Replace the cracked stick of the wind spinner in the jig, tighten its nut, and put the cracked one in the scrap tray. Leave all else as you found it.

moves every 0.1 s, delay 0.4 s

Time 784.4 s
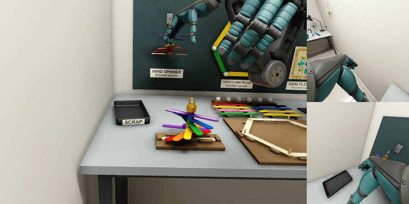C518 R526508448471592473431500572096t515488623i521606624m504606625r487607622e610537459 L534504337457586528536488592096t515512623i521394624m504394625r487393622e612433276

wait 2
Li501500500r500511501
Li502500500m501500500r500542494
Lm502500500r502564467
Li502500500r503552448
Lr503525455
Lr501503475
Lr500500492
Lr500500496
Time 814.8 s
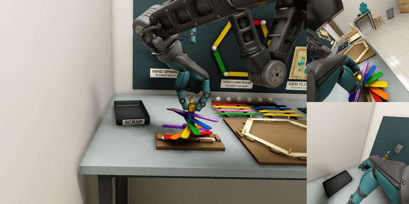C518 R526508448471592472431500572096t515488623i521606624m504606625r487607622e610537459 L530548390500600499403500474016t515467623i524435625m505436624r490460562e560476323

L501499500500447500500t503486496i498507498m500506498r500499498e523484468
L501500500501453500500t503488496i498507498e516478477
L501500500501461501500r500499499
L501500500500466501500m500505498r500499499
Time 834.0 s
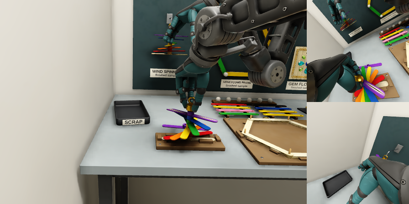C518 R526508448471592472431500572096t515488623i521606624m504606625r487607622e610537459 L531547389500600499539499408018t514469624i524436625m506436625r490458556e579472291

L500500501499449501500
L499501501499447501500e480524531
L499501501500449501500
L499500501499453500500
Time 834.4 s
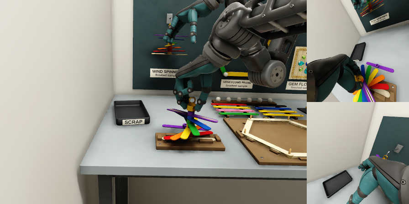C518 R526508447471592472431500572096t515488623i521606624m504606625r487607622e610537459 L531547389501600500580499440018t515469624i524436625m506436625r490457556e581479291

L500500500499464500500e485515531
L500500500499476499500
L500499499499487499500
L500497500
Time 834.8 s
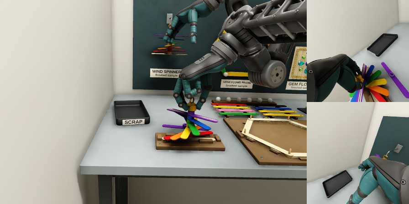C518 R526508448471592473431500572096t515488623i521606624m504606625r487607622e610537459 L531547390500600500600500507018t515469624i524436625m506436625r490457556e575488302

L500496501
hold
hold
hold
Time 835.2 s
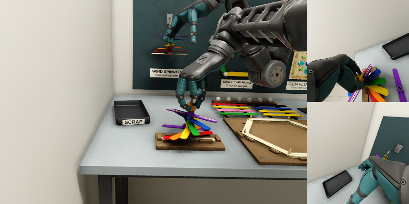C518 R526508448471592473431500572096t515488623i521606624m504606625r487607622e610537459 L531547390500600500590500544018t515469624i524436625m506436625r490457556e571493311

L500496500
L499492500
L497489499
L492490498
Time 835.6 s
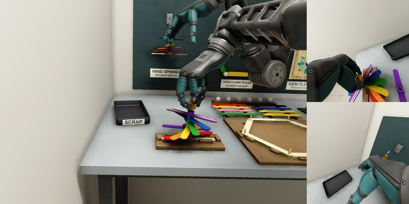C518 R526508448471592473431500572096t515488623i521606624m504606625r487607622e610537459 L531546390500600500589500545018t515469624i524436625m506436625r490457556e571493312

L481497496
L469507494t500486496i498508498
L460516493e496498505
L456522492e495499507
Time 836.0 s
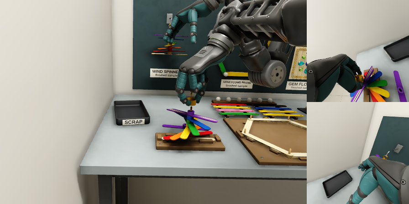C518 R526508448471592473431500572096t515488623i521606624m504606625r487607622e610537459 L530543390500600500590500545017t515469624i524436625m506436625r490457556e571492311

L455526492e495502510
L456528492e496506513
L458530492t501488497m500505498e496507515
L461531493e495507517
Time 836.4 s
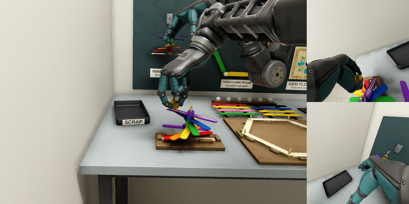C518 R526508448471592473431500572096t515488623i521606624m504606625r487607622e610537459 L517546388501600499589500545017t514469624i524436625m506436625r490457556e570491312

L471530494
L481527496t501489497i499506498
L492523498500500501500m501504499
L498518500t501490497
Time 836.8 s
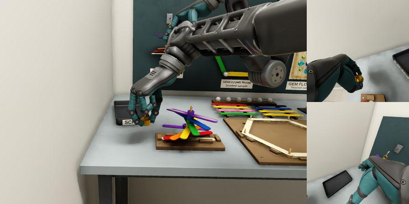C518 R526508448471592473431500572096t515488623i521606624m504606625r487607622e610537459 L499558385501600499589499545018t514469624i524437625m506436625r490457556e568492318

L500512501
L500509500t501491497
L500506500
L500504500t501494499i499504499m500502499
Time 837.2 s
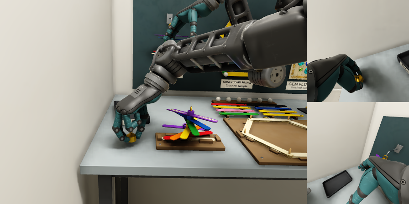C518 R526508448471592473431500572096t515488623i521606624m504606625r487607622e610537459 L492568384501600500589500545018t514469624i524437625m506436625r490457556e567496323

Lt502492499m500503499
Lt501494499i499503499m500502499
Lt501498499i500501500m500501500
L500500500t500501499i500499500m500499500
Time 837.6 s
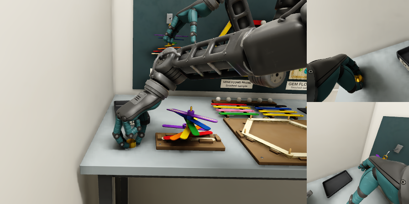C518 R526508448471592473431500572096t515488623i521606624m504606625r487607622e610537459 L492571383500600500589500545018t514470624i524437625m507436625r490457556e568498324

L500496500t500503500i500497500m500497500
L500491500t500505500i500495500m500495500
L500485500t500511500i500489500m500488500r500502504
L500481500t501509500i500491500m500491500r500501505e497490495
L500479500r500501505
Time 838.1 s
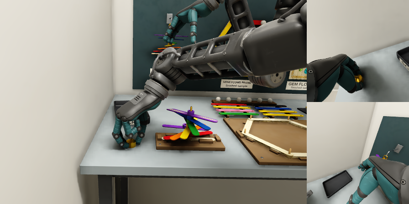C518 R526508448471592473431500572096t515488623i521606624m504606625r487607622e610537459 L492571384500600500589500545020t514471624i524436625m507436625r490457556e568498324

L500480500m500499500r500501506
L500487500r500501505
Lr500501504
hold
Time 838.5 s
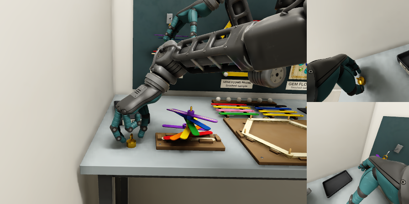C518 R526508448471592472431500572096t515488623i521606624m504606625r487607622e610537459 L492566384500600500589500545039t514480624i524427625m507425625r490458559e567496323

hold
Lt500501501i499498501m500501500r500500501
Lt500507502i498491502m499509497
Lt500518501i495480501m498525479
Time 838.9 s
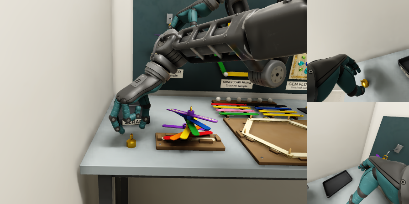C518 R526508448471592473431500572096t515488623i521606624m504606625r487607622e610537459 L492561384500600500589500545042t515482624i524425625m507424625r490459565e567493322

Lt500525499i493476499m499531459
Lt500523497i494479496m501522458
Li496489497m501507474
Lm501500488
Lm500500495
Lm500500496
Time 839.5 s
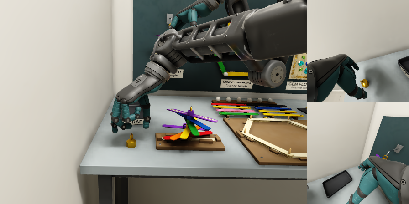C518 R526508448471592473431500572096t515488623i521606624m504606625r487607622e610537459 L492561384500600500589500545055t515498626i520406627m505449605r490460566e567493322

L500499500t500490502i499505501
L502493500502498503500t500482502i499512501
L506485500504495505500i499512500
L514479499506492508500t500489500i500507499
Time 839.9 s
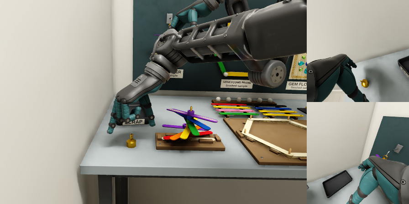C518 R526508448471592473431500572096t515488623i521606624m504606625r487607622e610537459 L492561384500600500589500545070t515512623i516396624m506456576r490460566e567493322

L521476500507491510500t500490499i500508499
L529477501508490512500t500488500i500512500e512501479
L533479501509489512500t500488500i500513500e514502479
L536483501511489511500t500489500i500512500e516506481
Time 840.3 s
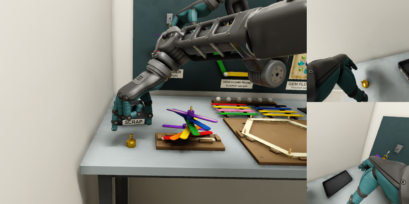C518 R526508448471592473431500572096t515488623i521606624m504606625r487607622e610537459 L493558384497600502588502547050t515497625i515408626m506456574r490460566e567493320

L537486501511489511500t501498500i501504500e517509483
L538489502511489511500t501484497i502518497m500500498r500500498e516510486
L538491502512490511500t500498500i500504500m501500500r500501500
L539493502513490510500t501488497i501513497m500500499r500500499
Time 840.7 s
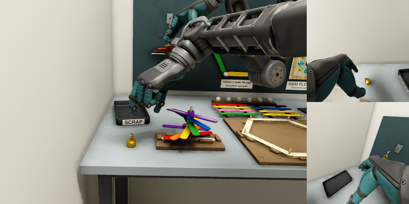C518 R526508448471592472431500572096t515488623i521606624m504606625r487607622e610537459 L503548384480597512580509560031t515484625i515420625m506456574r490460566e572494311

L539495502513490510500t500505501i499495501m500500501r500500501
L537498503512491509500e516513494
L532501502511493508500
L524505501509494506500
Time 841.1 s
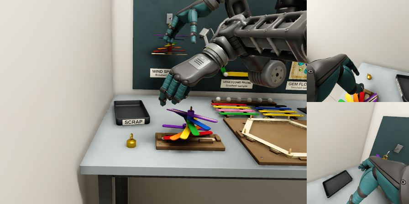C518 R526508448471592472431500572096t515488623i521606624m504606625r487607622e610537459 L518543385463590524568509572012t515472623i516434624m506456573r490460565e579498304

L516507500506496504500
L507506501503498502500
hold
hold
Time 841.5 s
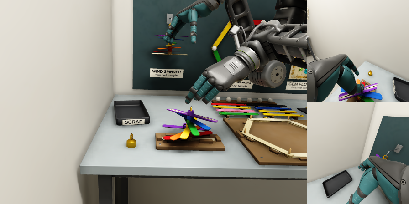C518 R526508448471592472431500572096t515488623i521606624m504606625r487607622e610537459 L532541386448579534558503581018t515476624i515430625m506456574r490460566e586503301

hold
L495503502
L491507505
L489512507
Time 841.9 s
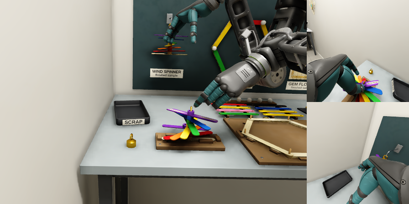C518 R526508448471592473431500572096t515488623i521606624m504606625r487607622e610537459 L536543386444574536555500584019t515477624i515429625m506456574r490460566e589506301

L490515506t500495500i500503500
L494514504
L497511502t500495500i500504500
L499508501t500496500i500504500e506507502
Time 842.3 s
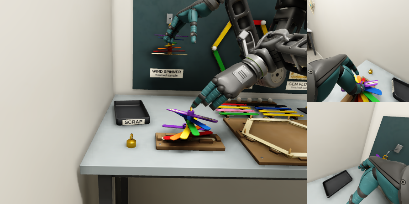C518 R526508448471592473431500572096t515488623i521606624m504606625r487607622e610537459 L534544387444575536555500584019t515477624i515429625m506456574r490460566e588506302

L499506500t500496500e508508501
Lt500496500i500504500
Lt500496500i500504500
Lt499496500i500504500
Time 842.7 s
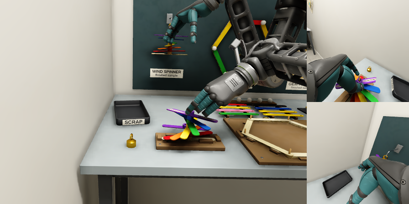C518 R526508448471592473431500572096t515488623i521606624m504606625r487607622e610537459 L532550389444575536555500584014t515473624i515432625m506457574r490460566e588509304

Lt499496500i500504500
Lt500501500i500502500
Lt500496499i500504499
Lt501492497i501508497m500500497r500500497
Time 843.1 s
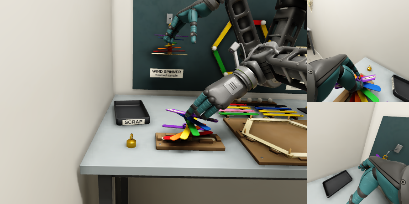C518 R526508448471592473431500572096t515488623i521606624m504606625r487607622e610537459 L531551389444575536555500583007t516468624i516436625m506457574r490460566e590511305

Lt501491497
Lt501490497i501508498m500500497r500500497
L500498500m500500497r500500497
L500496500m500500497
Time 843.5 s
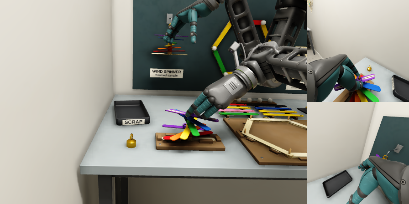C518 R526508448471592473431500572096t515488623i521606624m504606625r487607622e610537459 L531551389444575536555500584005t515468625i515438625m506457574r490460566e590511304

L500494500t500492498m500500497r500500497
L500492500
L500489500m500500497r500499497
L500486500
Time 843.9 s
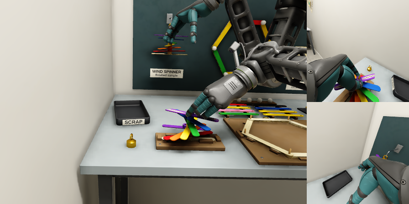C518 R526508448471592473431500572096t515488623i521606624m504606625r487607622e610537459 L531551389444575536555500584004t515466624i515439625m506456570r490460562e590511304

L500485500
L500487500t501491498m500500497r500499498
L500492501
hold
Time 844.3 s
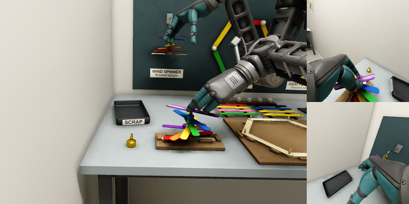C518 R526508448471592473431500572096t515488623i521606624m504606625r487607622e610537459 L531547389444575536555500583004t515466624i515439625m507456567r490459559e590510304

Lm500499499r500499499
hold
L499499499
L496494499500501500500
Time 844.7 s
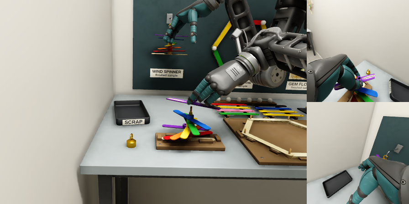C518 R526508448471592473431500572096t515488623i521606624m504606625r487607622e610537459 L531543389444575536555500584004t515466624i515439625m507456564r490458556e589509304

L490490500500503500500e494491496
L479490506500506499500
L469495512499509499500
L461502519499511499500
L456508524500512499500e482494514
